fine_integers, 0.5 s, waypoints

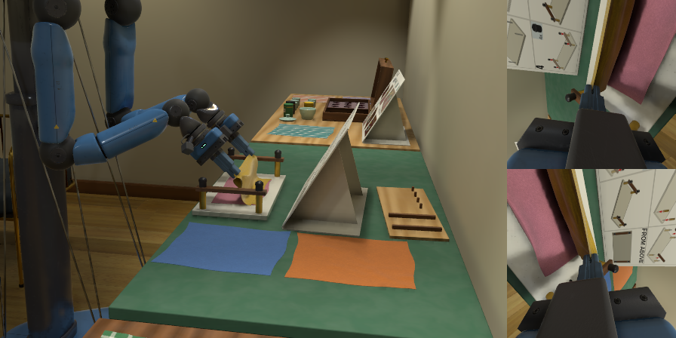R 502 -95 902, 72 0 -69, 69 -1 72, 2. L 503 128 902, 73 0 -69, -69 0 -73, 2. Base. Camera 826 -1668 1338, -16 95 -26, 98 17 2
50235,-9535,90163,17496,17396,7487,198,50284,12848,90247,-17385,17454,-7473,201,0,0,0

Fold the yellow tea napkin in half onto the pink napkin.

47973,-9561,87577,17221,17186,7673,0,47914,12896,87672,-17203,17291,-7637,0,-6,3,-1
